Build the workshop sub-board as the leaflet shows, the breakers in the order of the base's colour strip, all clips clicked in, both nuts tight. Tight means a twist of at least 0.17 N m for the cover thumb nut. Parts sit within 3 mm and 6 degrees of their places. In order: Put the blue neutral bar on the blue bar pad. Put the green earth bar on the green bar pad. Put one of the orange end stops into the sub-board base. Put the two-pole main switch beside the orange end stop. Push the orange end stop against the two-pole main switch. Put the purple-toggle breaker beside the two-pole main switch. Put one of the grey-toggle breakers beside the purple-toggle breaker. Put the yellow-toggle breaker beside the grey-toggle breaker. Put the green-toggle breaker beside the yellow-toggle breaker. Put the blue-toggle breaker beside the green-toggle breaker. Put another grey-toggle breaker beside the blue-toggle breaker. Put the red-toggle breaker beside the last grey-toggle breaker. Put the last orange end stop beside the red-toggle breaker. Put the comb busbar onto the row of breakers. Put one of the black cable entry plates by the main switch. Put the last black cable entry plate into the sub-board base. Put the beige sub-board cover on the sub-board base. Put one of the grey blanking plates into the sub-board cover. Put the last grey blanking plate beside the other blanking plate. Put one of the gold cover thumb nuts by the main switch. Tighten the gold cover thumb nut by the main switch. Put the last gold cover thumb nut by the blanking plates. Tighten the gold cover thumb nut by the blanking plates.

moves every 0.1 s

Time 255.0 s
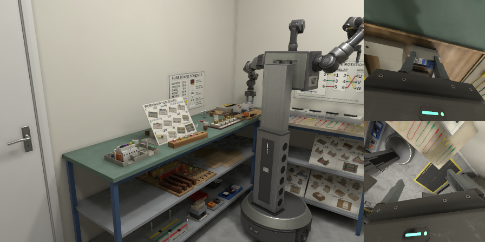C514 R813526779500600500597500523110e809455716 L675640971500600500577500436044e658542919

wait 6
L499500500
hold
hold
L500493500
L500483500
L501469500
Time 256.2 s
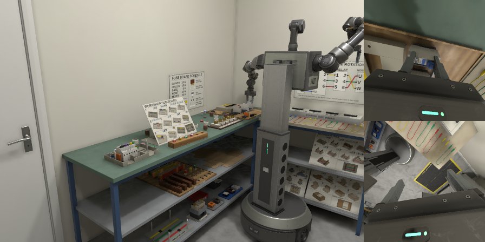C514 R813526780500600500597500523110e809455716 L675637971500600500577500436044e656540919

L500457500
L500448499
L501447497499501500500
L506455485499505500500e480469499
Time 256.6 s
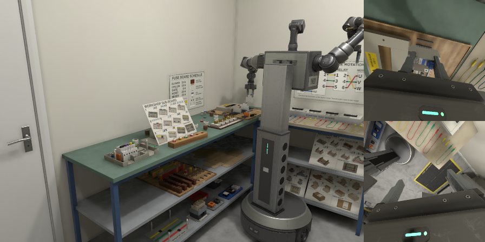C514 R813526779500600500597500523110e809455716 L675619971500600500576500436044e650530919

L512467471499510500500e474471496
L516482456500514500500e469480493
Re500500500 L518493449500516500500
L520499446499518500500
